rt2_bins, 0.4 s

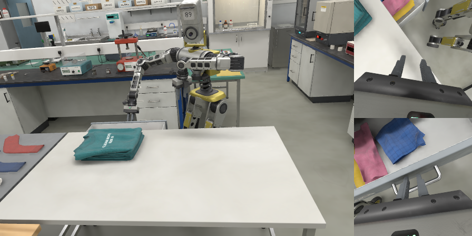R 508 -256 750, 45 33 -83, 59 -81 0, 20. L 354 221 1032, 0 -18 -98, -100 3 -1, 39. Base. Camera 1212 1399 1571, -51 -75 -42, -80 60 -8

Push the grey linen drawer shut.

0 151 153 128 128 128 128 208 128 128 128 128 128 128 164 128 128 128
